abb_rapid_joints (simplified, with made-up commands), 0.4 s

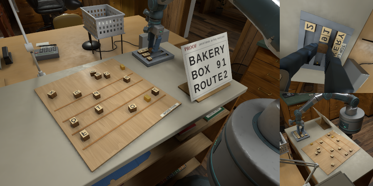R joints 19 61 60 1 54 83, 734 -236 60, 9 -1 -100, 97 -21 9, 27. Torso joints 222. Base. Camera 140 489 514, 51 -55 -66, -72 -70 3
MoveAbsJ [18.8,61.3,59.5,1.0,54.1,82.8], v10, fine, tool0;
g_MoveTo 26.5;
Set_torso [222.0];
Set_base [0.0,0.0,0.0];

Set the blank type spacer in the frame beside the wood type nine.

MoveAbsJ [18.7,62.7,60.0,0.8,51.8,83.1], v60, fine, tool0;
g_MoveTo 18.5;
Set_base [0.0,-0.1,0.0];
